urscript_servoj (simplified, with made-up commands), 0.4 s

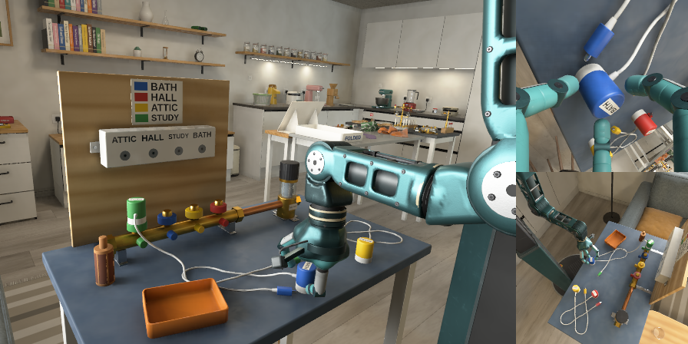R joints 68 -19 108 3 -96 29, 138 -241 45, -8 -55 -83, -10 -83 55, 53, tips 0 -35 152, 30 17 152, -30 17 152. Torso joints 813. Base. Camera 388 324 395, -23 -94 -25, -97 22 6
servoj([1.1947, -0.3237, 1.8922, 0.0494, -1.6718, 0.5063])
rq_move(164)
set_thumb([0.000, -0.035, 0.152])
set_index([0.030, 0.017, 0.152])
set_middle([-0.030, 0.017, 0.152])
set_torso([0.813])
set_base([0.000, 0.000, 0.0000])

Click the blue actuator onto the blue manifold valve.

servoj([1.1961, -0.3178, 1.8662, 0.0493, -1.6516, 0.5030])
rq_move(163)
set_middle([-0.031, 0.017, 0.152])
set_base([0.000, 0.000, 0.0001])
